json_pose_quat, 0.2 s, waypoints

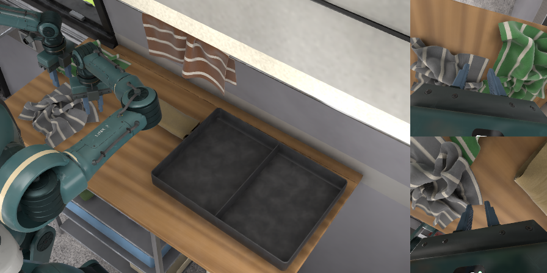R 441 59 48, -5 3 -100, 81 -58 -6, 27. L 472 227 47, -4 0 -100, 100 0 -4, 42. Base. Camera -254 -878 1290, 50 38 -78, 60 -80 0
{"right": {"position": [0.441, 0.059, 0.048], "rotation": [0.025, -0.889, -0.457, 0.013], "gripper": 0.027}, "left": {"position": [0.472, 0.227, 0.047], "rotation": [0.014, -0.707, -0.707, 0.014], "gripper": 0.042}, "base": [0.000, 0.000, 0.000]}

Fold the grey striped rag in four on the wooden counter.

{"right": {"position": [0.443, 0.060, 0.040], "rotation": [0.025, -0.889, -0.458, 0.011]}, "left": {"position": [0.472, 0.227, 0.039], "rotation": [0.013, -0.706, -0.708, 0.012]}}
